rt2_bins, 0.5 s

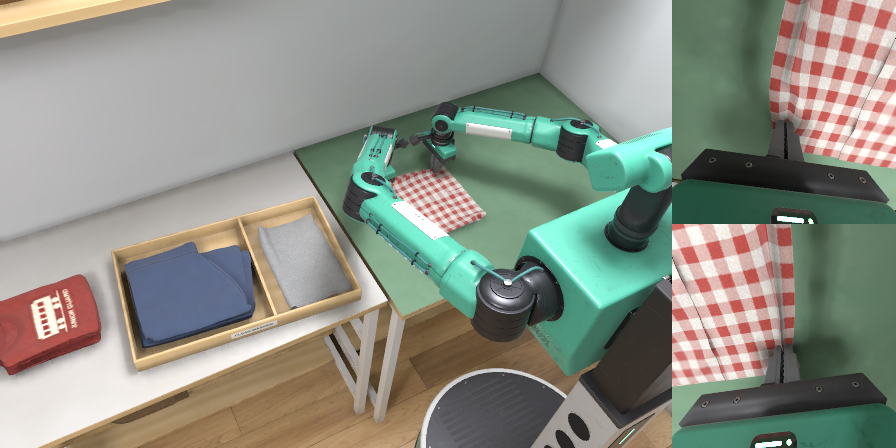R 748 -100 794, 1 0 -100, 100 3 1, 2. L 745 115 794, 0 0 -100, -100 -3 0, 2. Base. Camera -338 843 2166, 57 -31 -76, -45 -89 3

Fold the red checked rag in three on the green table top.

0 115 128 150 128 128 126 251 115 128 151 128 128 126 252 128 128 128
